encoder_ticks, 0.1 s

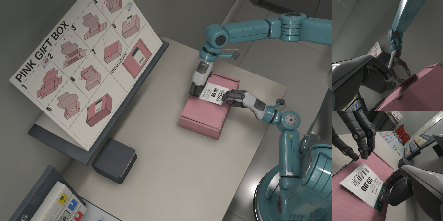R joints 71 15 -58 74 77 -70 -42, 565 -7 90, 7 1 -100, 7 100 1, 24, tips 15 28 124, 21 67 125, 4 68 125. L joints 12 5 -63 108 -91 -70 78, 448 2 116, 88 10 -47, -47 -6 -88, 15, tips 15 -32 124, 21 -62 125, 4 -62 125. Torso joints 239. Base. Camera 218 701 1377, 28 -39 -88, -87 -49 -7
2853,2224,1393,2889,2922,1247,1566,24,15,28,124,21,67,125,4,68,125,2184,2102,1328,3278,1016,1257,2939,15,15,-32,124,21,-62,125,4,-62,125,239,0,0,2048

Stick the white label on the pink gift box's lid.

2846,2224,1391,2882,2921,1253,1557,28,15,25,125,21,68,126,4,68,125,2170,2143,1372,3355,1100,1285,2944,8,15,-36,124,21,-57,125,4,-59,125,239,0,0,2048
